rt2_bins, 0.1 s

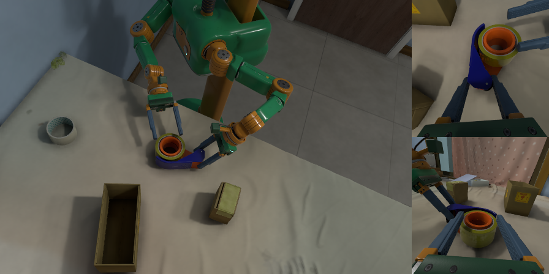R 318 335 76, 15 98 -14, 99 -16 0, 72. L 244 434 36, 58 -10 -81, -18 -98 -1, 46. Camera 563 816 1014, -33 -39 -86, -90 41 15

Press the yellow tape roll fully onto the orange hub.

0 128 130 124 128 128 128 26 128 128 128 128 128 128 138
